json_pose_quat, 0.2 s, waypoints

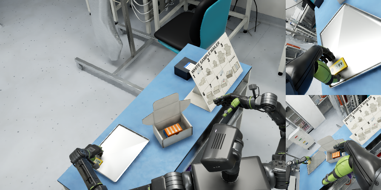R 374 -43 365, -17 89 -42, 97 8 -21, 96, tips 15 -12 123, 21 106 124, 4 106 125, -13 107 122, -28 104 102. L 399 615 19, 12 13 -98, -79 61 -1, 52, tips 15 -13 124, 20 -79 125, 4 -80 125, -13 -81 122, -27 -82 110. Base. Camera -628 259 1593, 68 3 -73, -7 -99 -11
{"right": {"position": [0.374, -0.043, 0.365], "rotation": [0.452, -0.611, -0.581, -0.293], "gripper": 0.096, "thumb": [0.015, -0.012, 0.123], "index": [0.021, 0.106, 0.124], "middle": [0.004, 0.106, 0.125], "ring": [-0.013, 0.107, 0.122], "little": [-0.028, 0.104, 0.102]}, "left": {"position": [0.399, 0.615, 0.019], "rotation": [0.084, -0.442, 0.893, 0.033], "gripper": 0.052, "thumb": [0.015, -0.013, 0.124], "index": [0.020, -0.079, 0.125], "middle": [0.004, -0.080, 0.125], "ring": [-0.013, -0.081, 0.122], "little": [-0.027, -0.082, 0.110]}, "base": [0.000, 0.000, 0.000]}

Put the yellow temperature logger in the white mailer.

{"right": {"position": [0.374, -0.042, 0.365]}, "left": {"position": [0.398, 0.615, 0.011], "rotation": [0.080, -0.441, 0.893, 0.033], "gripper": 0.038, "thumb": [0.015, -0.022, 0.125], "index": [0.021, -0.070, 0.126], "middle": [0.004, -0.071, 0.125], "ring": [-0.013, -0.072, 0.122], "little": [-0.027, -0.075, 0.110]}}
